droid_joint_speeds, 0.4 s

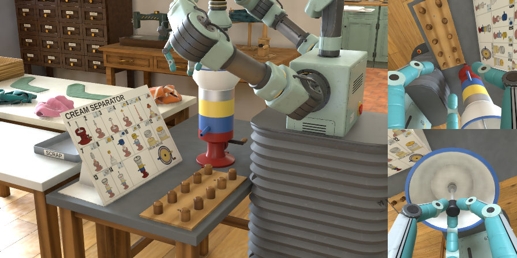R joints 122 12 -80 89 -107 134 0, 399 -3 376, 0 0 -100, -81 -58 0, 15, tips 0 -15 146, 14 8 146, -14 8 146. L joints 135 49 -94 105 -108 142 18, 371 258 382, 0 0 -100, 98 19 0, 67, tips 0 42 146, 36 -21 146, -36 -21 147. Torso joints 227. Base. Camera -326 1525 675, 45 -84 -32, -88 -47 0

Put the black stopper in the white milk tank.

[-0.05, 0.00, 0.00, 0.05, -0.01, -0.04, 0.06, 1.00, 0.000, 0.000, 0.000, 0.000, 0.000, 0.000, 0.000, 0.000, 0.000, 0.00, 0.00, -0.01, -0.01, 0.00, 0.00, -0.01, 0.52, 0.000, 0.000, 0.000, 0.000, 0.000, 0.000, 0.000, 0.000, 0.000, -0.001, 0.000, 0.000, 0.000]
